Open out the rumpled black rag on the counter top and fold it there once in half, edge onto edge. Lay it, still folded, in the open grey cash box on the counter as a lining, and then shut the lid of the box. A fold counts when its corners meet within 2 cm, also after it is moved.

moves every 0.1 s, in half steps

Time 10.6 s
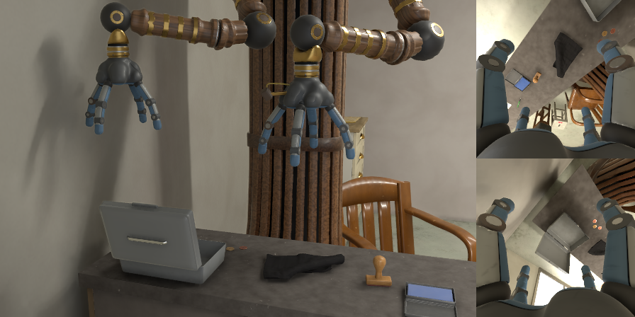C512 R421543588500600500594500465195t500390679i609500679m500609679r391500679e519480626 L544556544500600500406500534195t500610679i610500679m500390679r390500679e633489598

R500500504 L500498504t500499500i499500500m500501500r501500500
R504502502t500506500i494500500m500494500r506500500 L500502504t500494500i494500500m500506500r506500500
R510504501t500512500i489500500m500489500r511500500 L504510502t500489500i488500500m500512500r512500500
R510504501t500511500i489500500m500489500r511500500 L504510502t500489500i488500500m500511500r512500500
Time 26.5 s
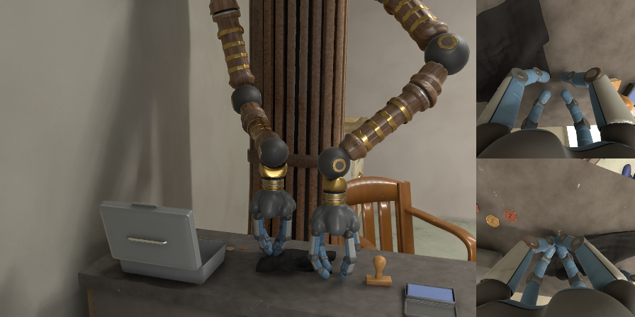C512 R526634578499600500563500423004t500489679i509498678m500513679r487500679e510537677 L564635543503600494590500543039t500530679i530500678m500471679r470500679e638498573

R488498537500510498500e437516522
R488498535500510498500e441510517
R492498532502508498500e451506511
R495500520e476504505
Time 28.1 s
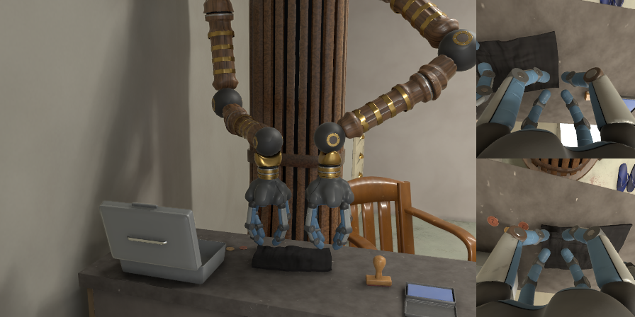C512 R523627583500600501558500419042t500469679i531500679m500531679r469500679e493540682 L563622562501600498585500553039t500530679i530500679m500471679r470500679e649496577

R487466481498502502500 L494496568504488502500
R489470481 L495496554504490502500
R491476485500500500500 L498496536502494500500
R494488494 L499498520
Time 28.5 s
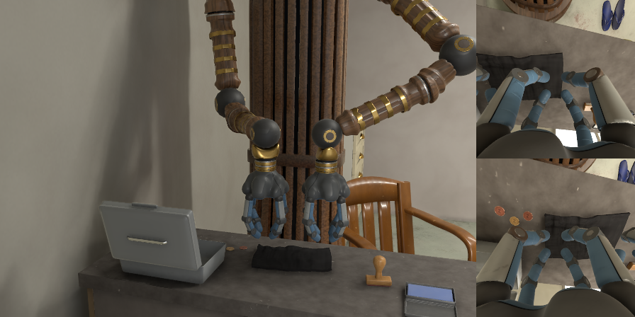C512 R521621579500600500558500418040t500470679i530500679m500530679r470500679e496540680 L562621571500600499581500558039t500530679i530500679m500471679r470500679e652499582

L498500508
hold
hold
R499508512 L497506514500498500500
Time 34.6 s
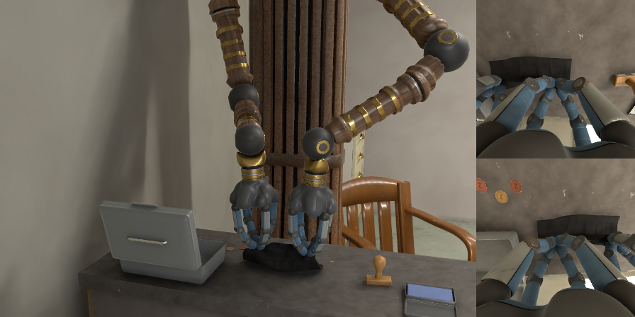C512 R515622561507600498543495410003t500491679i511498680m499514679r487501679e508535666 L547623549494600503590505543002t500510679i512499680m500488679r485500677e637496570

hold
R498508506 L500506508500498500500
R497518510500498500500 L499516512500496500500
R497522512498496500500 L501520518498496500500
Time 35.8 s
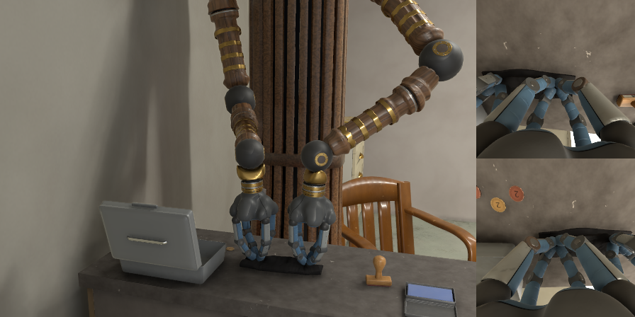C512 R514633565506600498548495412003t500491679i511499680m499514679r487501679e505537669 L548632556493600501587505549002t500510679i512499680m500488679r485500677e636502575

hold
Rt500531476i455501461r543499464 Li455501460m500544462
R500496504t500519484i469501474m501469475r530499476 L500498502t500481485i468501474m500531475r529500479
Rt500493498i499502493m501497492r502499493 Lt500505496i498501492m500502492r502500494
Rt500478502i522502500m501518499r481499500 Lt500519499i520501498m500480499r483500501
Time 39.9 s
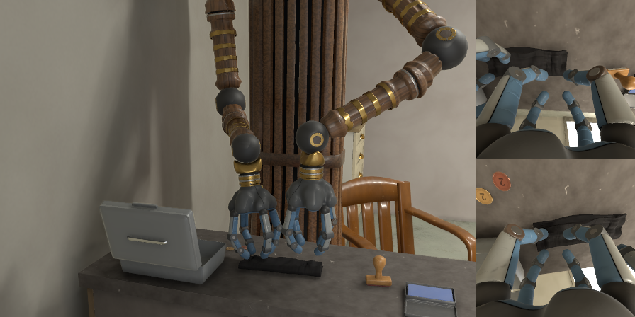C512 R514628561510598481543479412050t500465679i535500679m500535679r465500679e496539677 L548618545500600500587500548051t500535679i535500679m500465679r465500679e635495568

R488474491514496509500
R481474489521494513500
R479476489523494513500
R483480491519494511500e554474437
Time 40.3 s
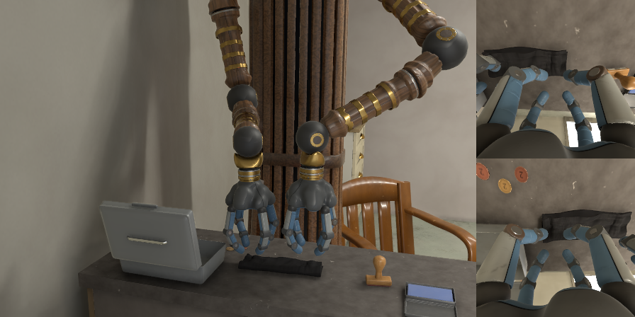C512 R510623559503600496548495412050t500465679i535500679m500535679r465500679e507536666 L548618545500600500587500548051t500535679i535500679m500465679r465500679e635495568

R488488497514496507500
R496494504
L498496504
hold
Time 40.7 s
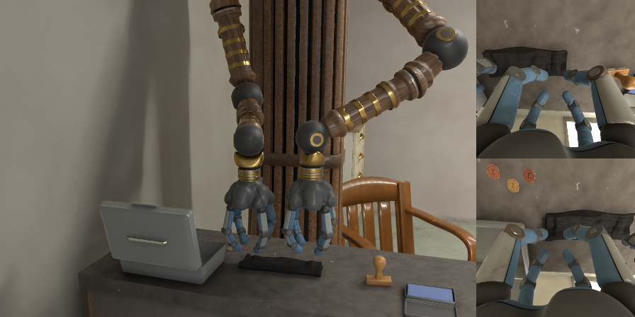C512 R509622559501600500549500413050t500465679i535500679m500535679r465500679e511534662 L548618545500600500587500548051t500535679i535500679m500465679r465500679e635495568

hold
hold
hold
R500498502
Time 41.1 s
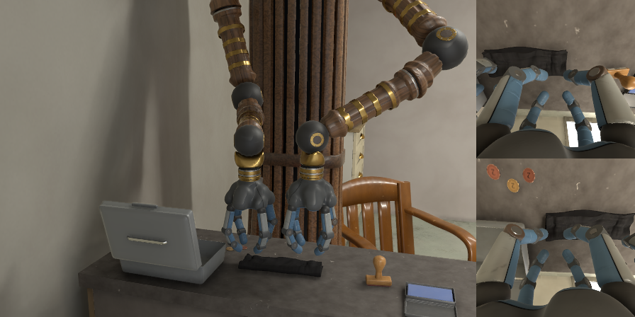C512 R510622558500600500549500413050t500465679i535500679m500535679r465500679e511534662 L548618545500600500587500548051t500535679i535500679m500465679r465500679e635495568

hold
hold
R501506510500502502500 L501510510
R503516516 L503524518
R503524518 L505536522500502500500
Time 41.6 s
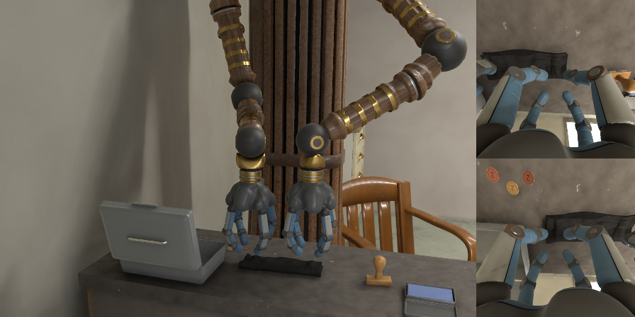C512 R510624560499600500548501412050t500465679i535500679m500535679r465500679e510534663 L548621547500600500587500548051t500535679i535500679m500465679r465500679e634496569

R503530516 L505544522e485518509
R501536512 L503544518
R498534506498502500500 L503540510498500498500
R498528504 L502534508
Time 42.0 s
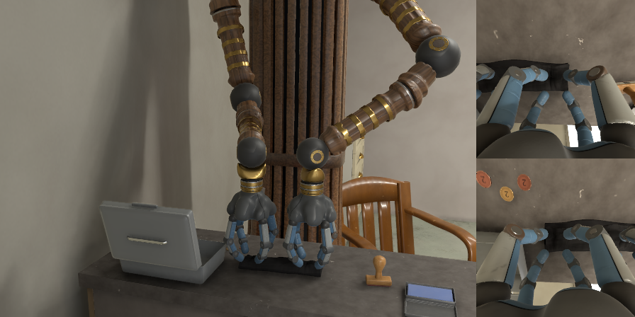C512 R510632562499600500547500412050t500465679i535500679m500535679r465500679e510534663 L549631550500600500588499548051t500535679i535500679m500465679r465500679e632500571

R500522504 L500526504
R500510504 L500514504
hold
hold
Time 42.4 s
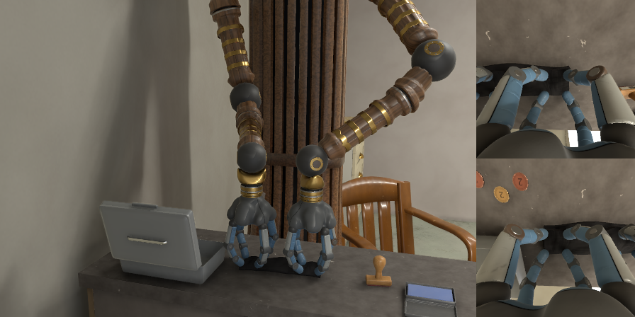C512 R511634562499600499547500412049t500465679i535500678m500534679r465500679e509534663 L549634550501600500588499548051t500535679i535500679m500465679r465500679e630502573

Lt500500499
Rt500503500i498500500m500498500r503500500 Lt500496499i497500500m500503500r503500500
R500502502t500505500i496500500m500496500r505500500 L498502504500500502500t500495500i495500500m500505500r505500500
R502500502500500498500t500505500 L496502504
R504500500t500505500i496500500m500496500r505500500 L494500504502500502500t500496500i495500500m500505500r505500500
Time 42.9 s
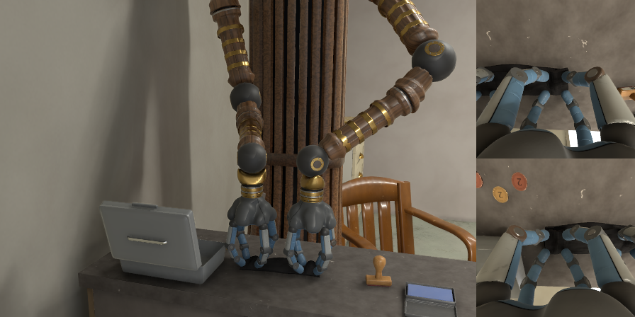C512 R511634562500600500547500412042t500470679i532500679m500531679r469500679e510534663 L549635551500600500588500548043t500531679i531500679m500468679r469500679e630503573

R504502500500500498500t500505500i496500500m500496500r505500500 L494502504502500502500t500495500i495500500m500505500r505500500
R504500500498500496500t500505500i496500500m500496500r505500500 L494502504500500502500t500495500i495500500m500505500r505500500
R504500502t500505500i496500500m500496500r505500500 L494502504500500502500t500495500i495500500m500505500r505500500
R504500502t500505500i496500500m500496500r505500500 L494502504t500495500i495500500m500505500r505500500
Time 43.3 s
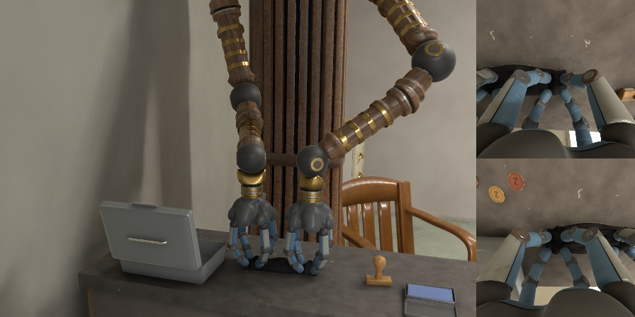C512 R512635562502600499547498412031t500475679i527500678m500526679r474500679e509534663 L548635551498600501588501548031t500525679i525500679m499474679r475500679e630503573

R504500500500500498500t500505500i496500500m500496500r505500500 L494502504500500502500t500495500i495500500m501505500r505500500
R504500500500500496500t500506499i496500500m500496500r505500500 L494502504502500504500t500495500i495500500m501505500r505500500
R504500500t500506499i496500500m500496500r505500500 L494502504t500495500i495500500m501505500r505500500
R506502500498500498500t500505500i495500500m500495500r505500500 L494504504500500502500t500495500i495500500m500505500r505500500
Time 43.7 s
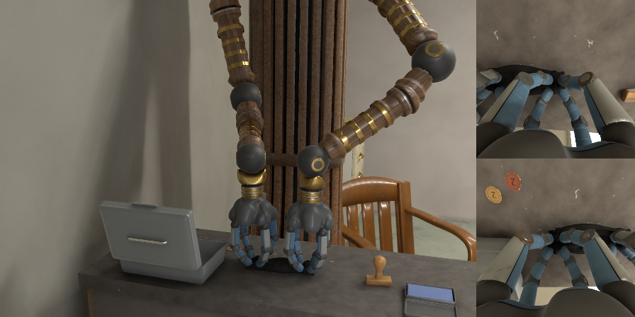C512 R513635561503600499547498412021t500482679i523500679m500522679r480500679e510534662 L547635551496600501588502548020t500519679i520500679m500479679r479500679e630503573

R506500500498500498500t500505500i495500500m500495500r505500500 L494502506500500502500t500494500i494500500m500506500r503500500
R502500502t500505500i495500500m500495500r505500500 Lt500500499i493500499m500506499r501500499
Rt500506499i494500499m500494499r506500499 Li492500499m501508499
Rt500507499i493500499m500493499r502500499 Li496500498m501508498
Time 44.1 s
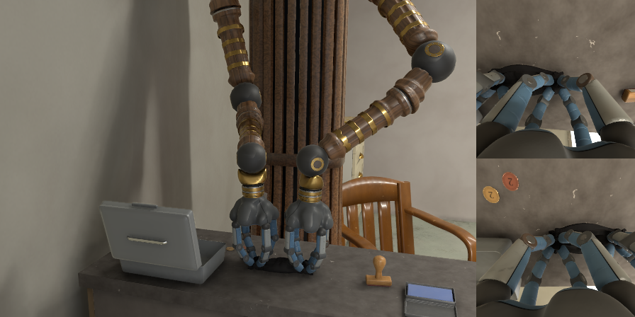C512 R514634561504600498547497412014t500485680i521500680m500519680r483500680e510534662 L546634551496600501588503548016t500518679i517501681m499483681r479501680e630503574

Rt500502499i497500499m500493499 Lm501508498
Rt500505498i495500498m500496498r505500498 Lt500488494i480499488m501519488r518499490
Rt500518489i476500486m500478486r524500487 Lt500477486i463499475m501534475r534499478
R498494502500500498500t500530480i461500472m500463472r539500472 L498494502t500469478i453499461m501544461r544499465
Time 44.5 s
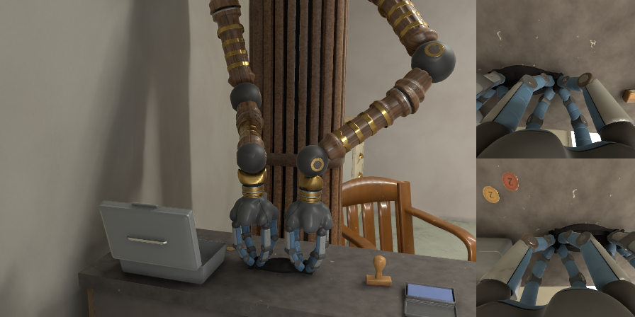C512 R514634561504600498547497412009t500487680i519500680m501515679r484500679e510534662 L546635552495600501588503547009t500516678i515501679m499487679r482501678e630503574

R496478504t500535474i454500462m499456463r546500462 L498478500500502502500t500471479i455499462m501543462r542499466
R494456504498502498500i455499463 L494456498m501542463r541499467
R492434504498504496500i456499464 L492434500502504504500
R484424505498506494500 L482422501502504504500
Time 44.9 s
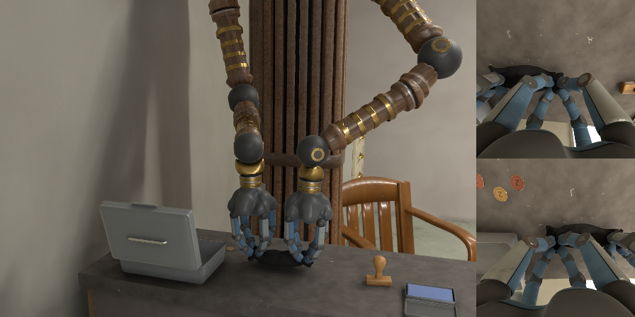C512 R513625561506600498546495411006t500489679i517501679m501514678r486501679e507536666 L545626551493600502589505546008t500515677i514500679m499488679r483501677e635500572

R470424506498506494500 L470422500502504504500e508466474
R451438507 L452440503502504504500e482476473
R431460508 L432460504
R419480507502502498500 L419478507502502500500
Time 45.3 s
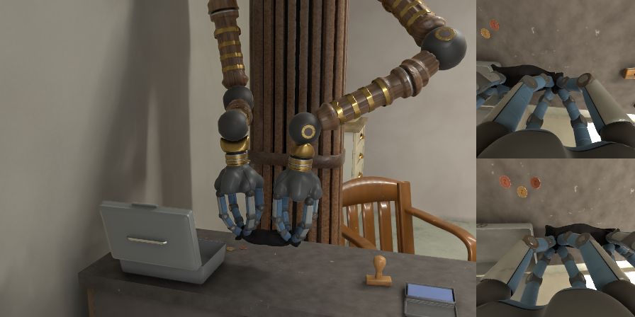C512 R503612562508600496543493410006t500489679i517501679m501514678r486501679e503537669 L535613551491600503590507544007t500515677i514500679m499488679r483501677e632495567

R415494509e493500490 L415492509
R415500509e493500490 L415500509
R417500511e491498489 L415500509
R415500511e491496485 L415498511
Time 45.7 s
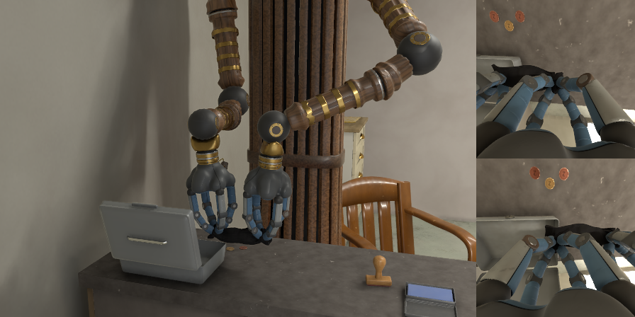C512 R484612564509600497543493410006t500489679i517501679m501514678r486501679e499537668 L516612552491600504590506543007t500515677i514500679m499488679r483501677e616498564

R417500511e493496482 L415500511
R417500509e493496478 L415500509
R415500509498500500500e494494474 L415498509498500502500
R415502509 L415498509
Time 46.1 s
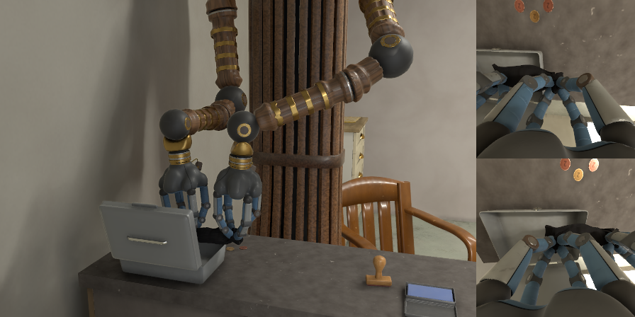C512 R465612565510599497543493410006t500489679i517501679m501514678r486501679e497537665 L497612554491600504590506543007t500515677i514500679m499488679r483501677e598499564

R417502509 L417500509e416498505
R421500509 L421500509e415496507
R425498508 L423498507e421496511
R439500508 L439498508e435496512
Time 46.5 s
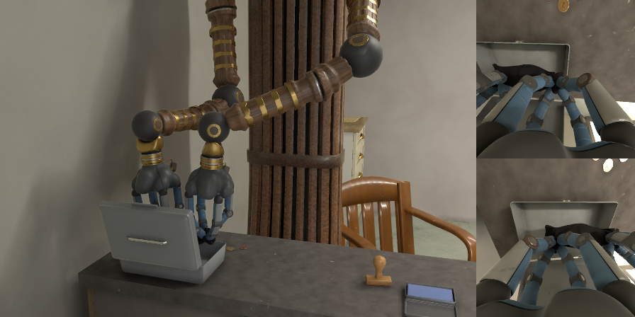C512 R447613567510599497543493410006t500489679i517501679m501514678r486501679e495535658 L479612555491600504590506543007t500515677i514500679m499488679r483501677e579499566

R462498506 L460498506
R482498505 L480498503
hold
hold
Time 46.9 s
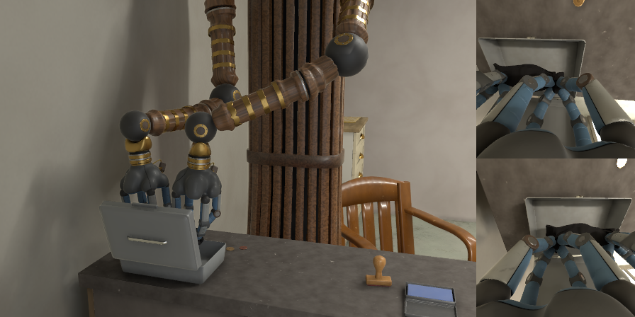C512 R441613567510599497543493410006t500489679i517501679m501514678r486501679e494534656 L472612556491600504590507543007t500515677i514500679m499488679r483501677e573498567

hold
hold
hold
hold
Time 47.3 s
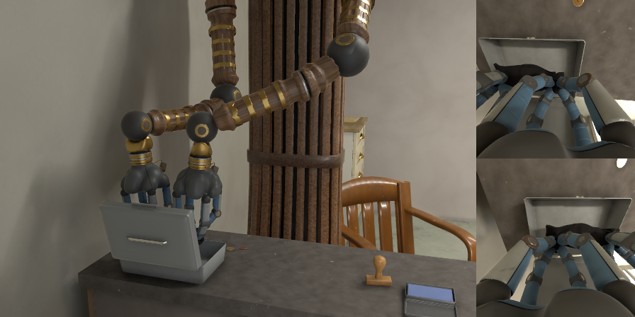C512 R441613567510599497543493410006t500489679i517501679m501514678r486501679e494534656 L473612556490599503590507543007t500515677i514500679m499488679r483501677e573498567

L504498502
L504498502
R502498502
hold
hold
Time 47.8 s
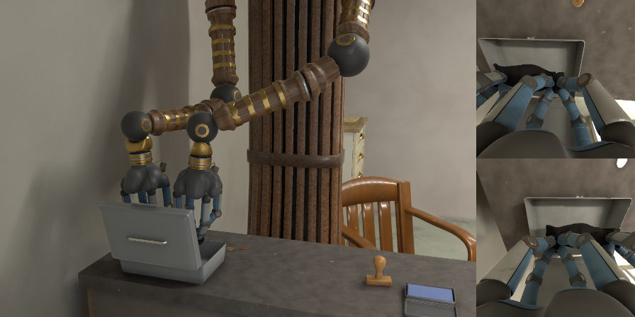C512 R441613567510599497543493410006t500489679i517501679m501514678r486501679e494534656 L473612556490599503590507543007t500515677i514500679m499488679r483501677e574498567

R502510502 L500510502
R502524504500502498500 L500524504500502502500
R502536506 L500538508
R502544506498502498500 L498544506500502502500
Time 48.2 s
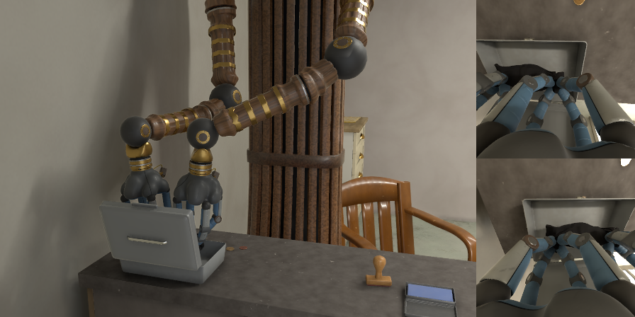C512 R442618568511599497542493409006t500489679i517501679m501514678r486501679e493534656 L473618557490599504590508542007t500515677i514500679m499488679r483501677e572500569

R502542506 L498542504
R502534506 L500536504
R502532504 L502532502e477506515
R502532502 L502532502e475506515
